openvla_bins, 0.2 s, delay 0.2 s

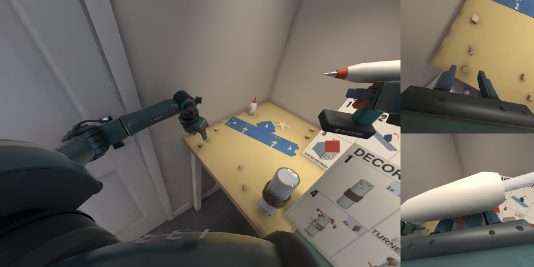R 362 -83 343, 17 -31 94, 98 13 -14, 54. L -4 6 710, 25 54 80, 79 37 -49, 48. Base. Camera 567, 0 -73 -69

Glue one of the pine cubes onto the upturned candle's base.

128 128 128 128 128 128 118 128 134 134 128 128 128 111 128 128 128
